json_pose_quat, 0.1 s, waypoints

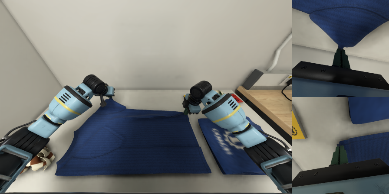R 559 -253 897, 16 1 -99, -99 -2 -16, 2. L 661 245 946, 55 1 -83, -1 100 1, 2. Base. Head 0 42. Camera 166 0 1380, 74 0 -67, 0 -100 0
{"right": {"position": [0.559, -0.253, 0.897], "rotation": [0.060, -0.713, 0.696, -0.057], "gripper": 0.002}, "left": {"position": [0.661, 0.245, 0.946], "rotation": [0.288, -0.003, 0.958, 0.006], "gripper": 0.002}, "base": [0.000, 0.000, 0.000], "head": [0.001, 0.732]}

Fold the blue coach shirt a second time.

{"right": {"position": [0.537, -0.254, 0.910], "rotation": [0.090, -0.710, 0.693, -0.088], "gripper": 0.000}, "left": {"position": [0.598, 0.245, 0.987], "rotation": [0.287, -0.003, 0.958, 0.007], "gripper": 0.000}, "head": [-0.016, 0.730]}
